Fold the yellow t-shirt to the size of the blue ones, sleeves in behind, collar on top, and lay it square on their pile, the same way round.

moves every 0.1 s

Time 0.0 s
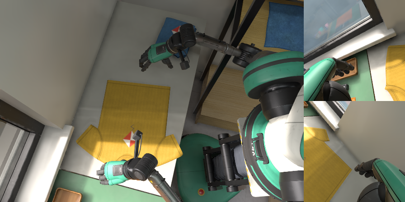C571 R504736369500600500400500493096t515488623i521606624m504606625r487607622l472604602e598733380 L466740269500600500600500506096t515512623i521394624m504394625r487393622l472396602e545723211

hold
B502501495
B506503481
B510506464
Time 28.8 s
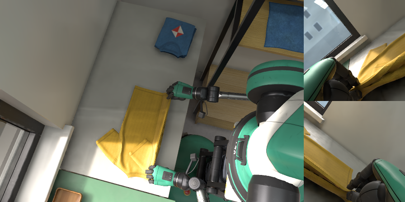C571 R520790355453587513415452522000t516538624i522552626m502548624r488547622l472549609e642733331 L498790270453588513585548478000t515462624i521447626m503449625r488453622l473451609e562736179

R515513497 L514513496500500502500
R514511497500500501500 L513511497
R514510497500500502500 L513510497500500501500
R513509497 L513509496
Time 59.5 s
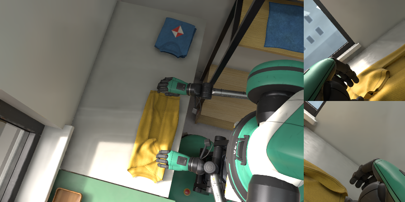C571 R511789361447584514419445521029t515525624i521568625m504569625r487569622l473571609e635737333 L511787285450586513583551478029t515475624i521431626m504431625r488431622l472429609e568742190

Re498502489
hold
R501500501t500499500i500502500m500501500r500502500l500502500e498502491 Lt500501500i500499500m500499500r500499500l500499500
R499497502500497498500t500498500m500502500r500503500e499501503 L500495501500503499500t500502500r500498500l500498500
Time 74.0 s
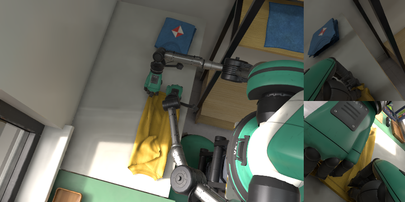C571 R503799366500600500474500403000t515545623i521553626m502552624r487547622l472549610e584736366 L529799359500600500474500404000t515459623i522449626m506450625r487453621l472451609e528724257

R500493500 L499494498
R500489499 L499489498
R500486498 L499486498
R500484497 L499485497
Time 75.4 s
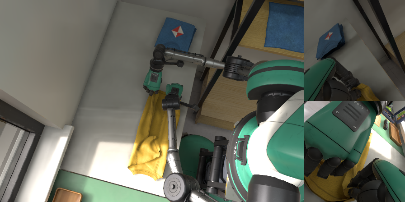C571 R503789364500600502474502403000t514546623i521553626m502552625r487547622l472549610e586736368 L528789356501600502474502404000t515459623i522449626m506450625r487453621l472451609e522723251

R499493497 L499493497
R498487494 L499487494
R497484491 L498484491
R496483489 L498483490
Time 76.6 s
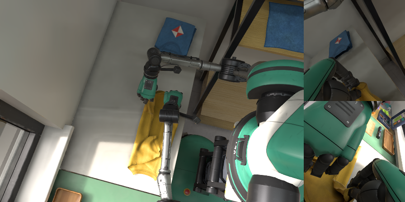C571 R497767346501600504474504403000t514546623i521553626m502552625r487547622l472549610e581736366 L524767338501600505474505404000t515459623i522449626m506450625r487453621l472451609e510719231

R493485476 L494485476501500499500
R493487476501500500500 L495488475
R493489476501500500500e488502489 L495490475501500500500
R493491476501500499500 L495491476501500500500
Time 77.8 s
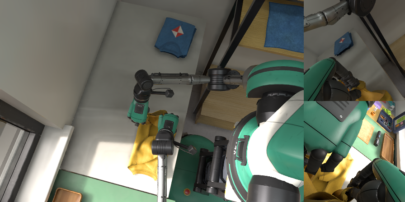C571 R489758320502599510474511404000t514546623i521553626m502552625r487547622l472549610e567736356 L518758313502599510474511404000t515459623i522449626m506450625r487453621l472451609e509715201

hold
hold
hold
hold
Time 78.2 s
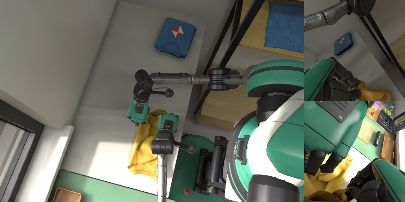C571 R489758320502599510474510404000t514546623i521553626m502552625r487547622l472549610e567736356 L518759313503599510474510404000t515459623i522449626m506450625r487453621l472451609e509715202

hold
hold
hold
hold
hold
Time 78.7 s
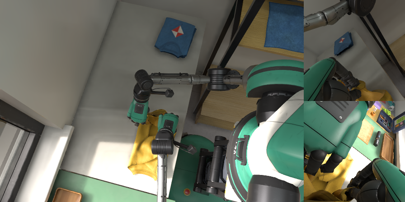C571 R489758320502599510474510404000t514546623i521553626m502552625r487547622l472549610e567736356 L518759313503599510474510404000t515459623i522449626m506450625r487453621l472451609e509715202

hold
hold
Le503504500
Le512517501
Le520527503
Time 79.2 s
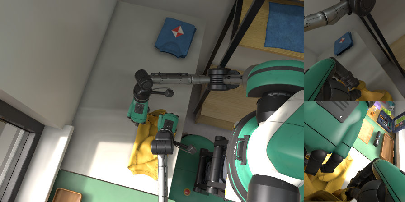C571 R489758320502599510474510404000t514546623i521553626m502552625r487547622l472549610e567736356 L518758313503599510474511404000t515459623i522449626m506450625r487453621l472451609e512718202

Le523530505
Le525529507
Le526528509
Le528526512
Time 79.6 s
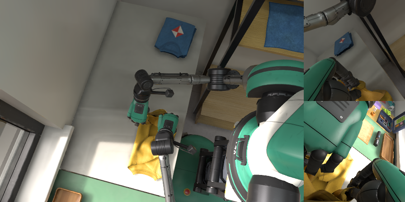C571 R489758320502599510474510404000t514546623i521553626m502552625r487547622l472549610e567737356 L518758313503599510474511404000t515459623i522449626m506450625r487453621l472451609e522730205

Le530525514
Le530522516
L501501499e520514511
Le508506504
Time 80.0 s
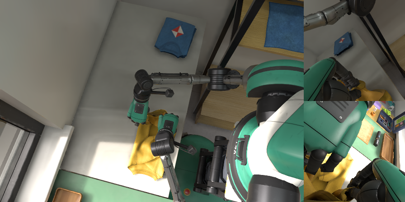C571 R489758320502599510474510404000t514546623i521553626m502552625r487547622l472549610e567736356 L518759313503599510474511404000t515459623i522449626m506450625r487453621l472451609e534739210

hold
hold
hold
hold
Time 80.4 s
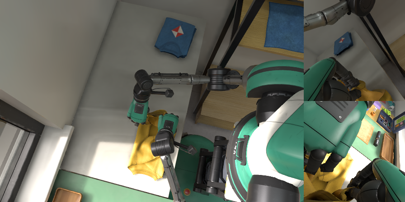C571 R489758320502599510474510404000t514546623i521553626m502552625r487547622l472549610e567737356 L518759313502599510474511404000t515459623i522449626m506450625r487453621l472451609e534740211

R499500496 L499500495
R497501490501500499500 L498500490501500500500
R496501487502500499500 L497501487502500499500
R496501486502500500500 L496501486502500499500
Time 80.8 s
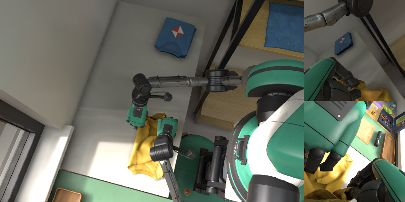C571 R488759316503599512475512404000t514546623i521553626m502552625r487547622l472549610e565736354 L517759309503599512474512404000t515459623i522449626m506450625r487453621l472451609e535740207

R496503485502500500500 L496502485502500499500
R495503484502500500500 L497503484502500499500
R494504484502500500500 L497504483502500500500
R495504483502500499500 L496505483502500500500
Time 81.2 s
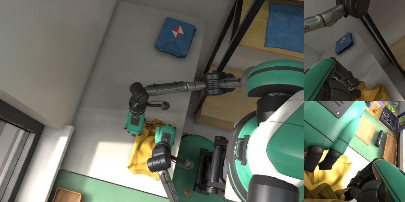C571 R485761310504599515475515405000t514546623i521553626m502552625r487547622l472549610e562736351 L515760302504599515474516405000t515459623i522449626m506450625r487453621l472451609e537739200

R495505482502500499500 L496505483502500499500
R494506483503500500500e490494498 L496506482503500499500
R494507483503500500500e490494499 L496506482503500499500
R494506483502500500500t507540473e490494498 L496507482502500499500
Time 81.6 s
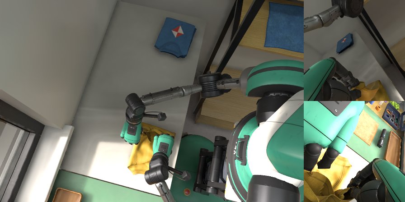C571 R483763302505598519475520405000t514546623i521553626m502552625r487547622l472549610e557734349 L514763294505598519474520405000t515459623i522449626m506450625r487453621l472451609e541737192

R495508482502500499500e489493499 L497509483502500499500
R495509483502500499500e488491501 L496510483503500499500
R494511484502500500500e489492499 L496512483503500499500
R494512484502500500500e491495494 L497513483502500500500
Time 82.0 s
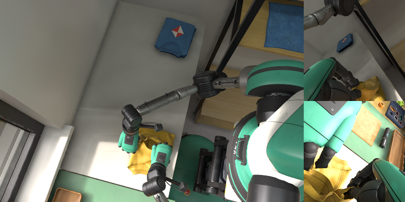C571 R480768295506597523476524406000t514547623i521553626m502553625r487547622l472549610e552731348 L512768287506597523475524406000t515459623i522449626m506450625r487453621l472451609e545736185

R495514484503500500500 L497513484502500500500
R496514485503501500500 L497514484503500499500
R496514486502501499500 L497514485503500499500
R496514487502500499500 L497514487502500499500
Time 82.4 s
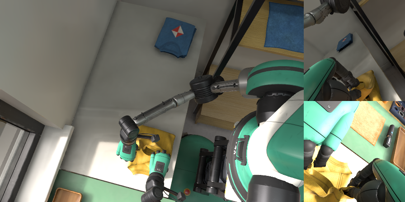C571 R478774289508596527475528407000t514547623i521553626m502553625r487547622l472549610e549730343 L511774280507596527475528407000t515459623i522449626m506450625r487453621l472451609e549734180

R496514489502500500500 L497514488502500500500
R496513489502500500500 L498514489502500500500
R497513489502500500500 L499513490502500499500
R497512491502500500500 L498513490502499499500
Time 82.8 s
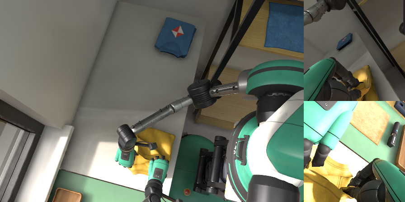C571 R476780284508595530475531408000t514547623i521553626m502553625r487547622l472549610e547729337 L510780276508595530475531408000t515459623i522449626m506450625r487453621l472451609e551733178

R498512492502500500500 L498513491502500500500
R498512493502500500500 L499512492502500500500
R498511494 L499511494
R498509495501500500500 L499509495501500500500
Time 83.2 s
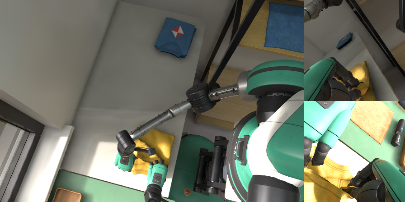C571 R475785281509594532476534409000t514547623i522553626m502553625r487547622l472549610e545728333 L509785272508594533476534409000t515459623i522449626m506450625r487453621l472451609e553733178

R499505497 L499505497
hold
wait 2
R500500500
hold
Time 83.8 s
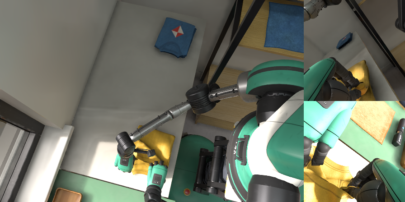C571 R475786281509594533476534409000t514547623i522553626m502553625r487547622l472549609e545728332 L509786272508594533475534409000t515459623i522449626m506450625r487453621l472451609e554734178

hold
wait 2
R500501498501500500500 L499501499501500499500
R499502495e495495497 L498502498
R498503493501500499500e492493496 L498504496502500500500
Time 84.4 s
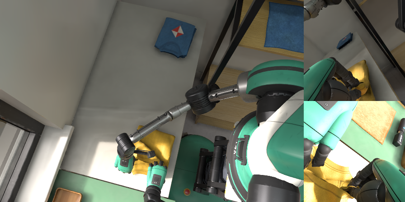C571 R475787280509594534476535409000t514547623i522553626m502553625r487547622l472549610e544727331 L508786272509594534476535409000t515459623i522449626m506450625r487453621l472451609e554734178

R498504493502500499500e492493495 L498505495502500500500
R498506493502500500500e493494493 L498506495502500499500
R498505493502500500500e494493492 L497505496502500499500
R498505493502500500500e494493491 L497506496502500500500
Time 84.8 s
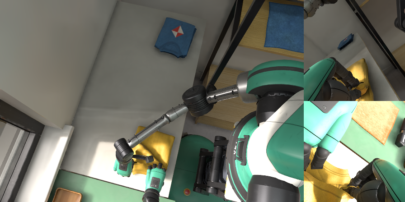C571 R474789277510593537476538411000t514547623i522553626m502553625r487547622l472549610e541724328 L507789270510592537476538411000t515459623i522449626m506450625r487453621l472451609e554734178

R498506493502500499500e494493491 L497507496502500500500
R499507493502500499500e494493490 L498506496502500499500
R498506494502500500500e495493491 L498506496502500499500
R498505495e496493492 L498505497
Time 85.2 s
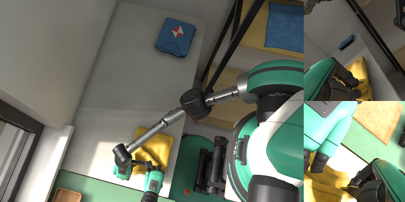C571 R473792274510591540477541412000t514547623i522553626m502553625r487547622l472549610e538721324 L506792268511591540476541412000t515459623i522449626m506450625r487453621l472451609e555735179

R499504496501500500500e496494493 L498504498501500500500
R500502498 L499502499501500500500
R500501500 L500501500
hold
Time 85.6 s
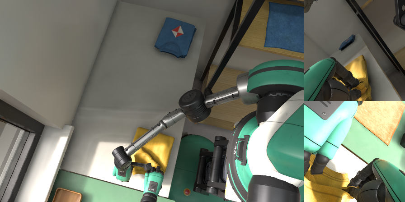C571 R473793273511591541477542412000t514547623i522553626m502553625r487547622l472549610e537719322 L505793268511591541476542412000t515459623i522449626m506450625r487453621l472451609e555735180

hold
R499499499t507538474i497473487 L500499499t507459475i496527486m499512493
R499499498499500500500t505526484i498481491m503494496r500506500l499505500 L500499498t505470484i497517491m499505495r499495501l499495501
R499498498498500501500t502500498i499501499m502506500r500511500l499512501e498498505 L499499498t501495497i499498499m498493499r499485501l499488501
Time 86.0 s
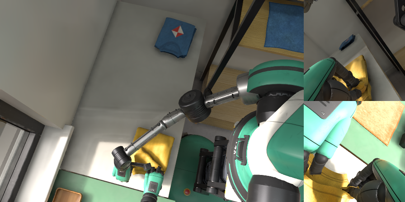C571 R472793273510591540477541412000t515547623i521554626m503554625r487550622l471552610e537719322 L505793267511591541476542412000t515459623i523448626m506448625r487450622l472448610e555735180

R500498498498500501500t500480502i500513500m501514501r499519500l499517500e497498507 L499499498t500513501i499485500m498486500r499482500l500482500
R499498498498500500500t500477502i500518500m501515501r501513500l501513500e498497504 L499499498t500518501i499484499m499484501r501488499
R500499497497500500500t501479502i500513499r501510500l501507499e498499504 L500499497t500518502i499486499m499488501r501491499
R499498498497500501500t500492500i500504499m501504500r501505500l501505499e499499505 L500498497t500507500i499495499m499495500r501495500l501495500
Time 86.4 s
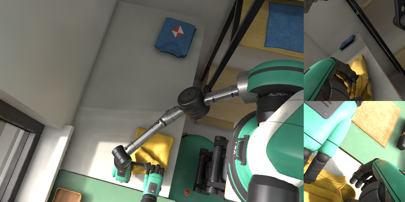C571 R472792272510593536477538410030t515524624i521570626m504569625r488567622l472568609e536718324 L505792266511591541476542412030t515476624i521431625m504431625r487433621l472432609e555735179

R499498498498500501500t500499500e499498505 L500499497t500501500i499499500
R499498498497500501500m500499500e499498504 L499499497m500501500
R499499497497500501500i500499500e499499504 L499499496
R499498496496500501500t500501500e499498504 L498497495499500500500t500495500i500501500r500504500l500504500
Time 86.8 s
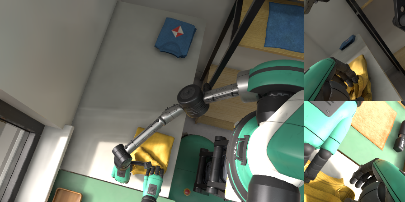C571 R472792270508594533476533409029t515525624i521569625m504568625r488569622l472571609e536717326 L504792264511591541476542412029t515475624i521431625m504432625r488431622l473429610e555734178

R499496495496500501500e499499506 L499497495498500500500t501489498i500504499m500502499
R498494495495500501500e499499507 L498495494498500501500t501484496i500507499m500503499r500504500
R498494495495501501500e499499507 L499495493498500501500t500504501i500499501m500499501r500497500l500497500
R499492497495501501500e499498509 L499493493497500501500t499510502m500498501
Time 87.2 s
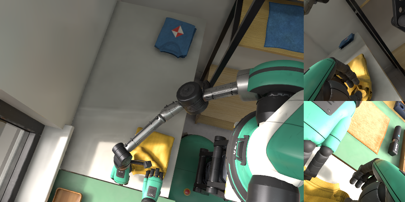C571 R471790268507596526475526407028t515525624i521568625m504568625r488569622l472571609e535717329 L504790261510592537476539411020t516468623i521434625m504433625r488433622l473431610e555733176

R500491499495500501500e500498512 L499493494496500501500
R500490500494500502500 L498491495496500501500
R500487501494500502500 L498487496496500501500
R500484502494500501500 L499483497496500501500
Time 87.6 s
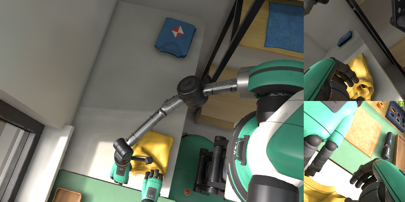C571 R471785268504598517475518405028t515525624i521568625m504568625r488569622l472571609e536717335 L503785259508595532475533409028t515475624i521432626m504432625r488431622l473430610e554730173

R500483502494500501500 L499482497495500501500
R501481503494500502500 L499480497495500501500
R501480503494500502500 L500479497496500501500
R500487502 L500486498
